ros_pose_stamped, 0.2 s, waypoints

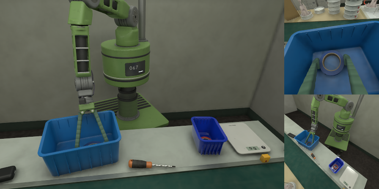R 582 -401 781, 59 -10 -80, -17 -99 0, 111. Camera 1222 -483 1407, -78 40 -48, 46 89 1
pose: {position: {x: 0.5820, y: -0.4011, z: 0.7806}, orientation: {x: 0.945, y: -0.082, z: 0.316, w: 0.026}}
gripper: {position: 0.1111}

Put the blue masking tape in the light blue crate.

pose: {position: {x: 0.5815, y: -0.4018, z: 0.7818}, orientation: {x: 0.945, y: -0.082, z: 0.316, w: 0.026}}
gripper: {position: 0.1253}
